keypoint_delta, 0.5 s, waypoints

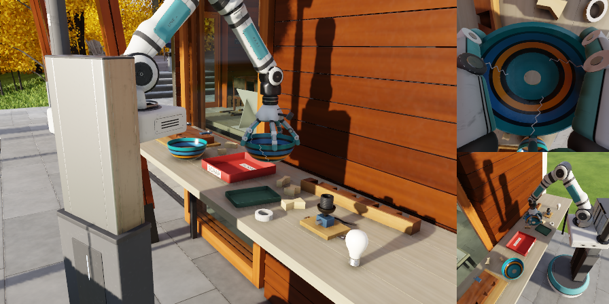R 156 355 1341, 0 100 -1, -97 0 24, 158, tips 0 -107 135, 103 -34 135, 64 88 135, -63 87 135, -103 -34 134. Base. Camera 547, 0 28 96, 100 -1 0

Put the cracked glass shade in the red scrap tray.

R443528623505500548495499455t500508504i486506508m490487509r510488508l513506507 B500500500
